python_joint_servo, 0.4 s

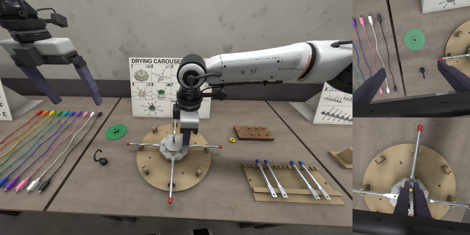R joints 107 24 -102 104 -76 82 -6, 413 -63 862, 0 -1 -100, -99 12 0, 9. L joints 123 45 -105 83 -69 102 -150, 492 289 1008, 0 0 -100, -11 -99 0, 128. Torso joints 252. Base. Camera 153 -6 1226, 73 -6 -68, -8 -100 0
right.servo_j([1.873, 0.414, -1.781, 1.816, -1.322, 1.429, -0.100])
right.gripper.move(0.009)
left.servo_j([2.141, 0.794, -1.825, 1.446, -1.198, 1.781, -2.614])
left.gripper.move(0.128)
torso.move(0.252)
base.move(0.000, 0.000, 0.000)

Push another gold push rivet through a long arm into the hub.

right.servo_j([1.868, 0.419, -1.784, 1.824, -1.330, 1.422, -0.096])
right.gripper.move(0.000)
